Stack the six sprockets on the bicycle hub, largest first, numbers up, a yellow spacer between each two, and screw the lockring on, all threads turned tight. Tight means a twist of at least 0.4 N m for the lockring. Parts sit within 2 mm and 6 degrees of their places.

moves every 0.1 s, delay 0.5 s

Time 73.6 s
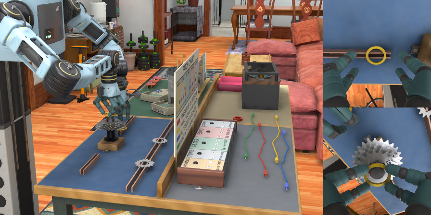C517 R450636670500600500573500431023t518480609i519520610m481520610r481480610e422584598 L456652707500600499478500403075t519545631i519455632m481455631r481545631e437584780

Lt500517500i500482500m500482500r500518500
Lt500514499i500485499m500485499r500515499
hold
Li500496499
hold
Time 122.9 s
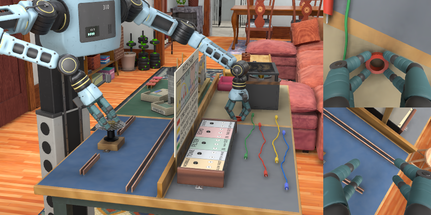C517 R456619606553585504535482408061t519461631i519539631m481539631r481462631e357543594 L584662746500600500401500483020t519518630i519482631m481481631r481520630e522572772

L475456496495504499500
L460457494492507498500
L448459492490509498500
L442460491490510497500
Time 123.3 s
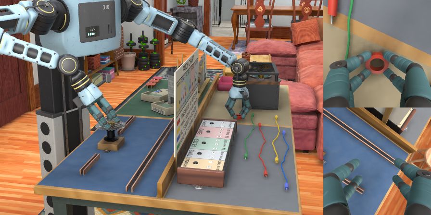C517 R456619606553585504535482408061t519461631i519539631m481539631r481462631e357543594 L584659746500600500401500483020t519518630i519482631m481481631r481520630e522570773

L439462490489510498500
L438465489490510498500
L436469489490509498500
L435472488490509497500e468454522
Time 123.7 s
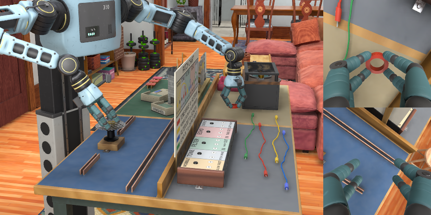C517 R456619606553585504535482408061t519461631i519539631m481539631r481462631e357543594 L577645745502600495401502487020t519518630i519482631m481481631r481520630e519561785

L434474488490508497500e466457519
L437477489491508497500
L443480490492507498500
L457486493494505499500
